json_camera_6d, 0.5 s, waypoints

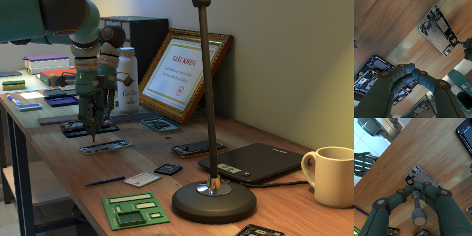R -218 23 1242, 3 97 24, 24 -24 94, 4, tips 0 -10 146, 12 9 146, -12 13 145. L -223 0 1384, -18 98 1, -34 -5 -94, 0, tips 0 6 145, 12 -4 146, -12 -3 146. Base. Camera 391, -2 -97 -25
{"right": {"position": [-0.218, 0.023, 1.242], "rotation": [-0.971, -0.032, 0.236, 0.236, -0.242, 0.941], "gripper": 0.004, "thumb": [0.000, -0.010, 0.146], "index": [0.012, 0.009, 0.146], "middle": [-0.012, 0.013, 0.145]}, "left": {"position": [-0.223, 0.000, 1.384], "rotation": [0.922, 0.174, -0.345, -0.341, -0.052, -0.939], "gripper": 0.000, "thumb": [0.000, 0.006, 0.145], "index": [0.012, -0.004, 0.146], "middle": [-0.012, -0.003, 0.146]}, "base": [0.000, 0.000, 0.000]}

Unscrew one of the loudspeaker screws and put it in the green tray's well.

{"right": {"position": [-0.217, 0.021, 1.247], "rotation": [-0.299, -0.228, 0.927, 0.954, -0.098, 0.284], "gripper": 0.000, "thumb": [0.000, 0.011, 0.134], "index": [0.012, -0.001, 0.142], "middle": [-0.012, -0.009, 0.135]}, "left": {"position": [-0.223, 0.000, 1.384], "rotation": [0.922, 0.174, -0.345, -0.341, -0.052, -0.939], "gripper": 0.000, "thumb": [0.000, 0.004, 0.144], "index": [0.012, -0.002, 0.145], "middle": [-0.012, -0.002, 0.146]}, "base": [0.000, 0.000, 0.000]}
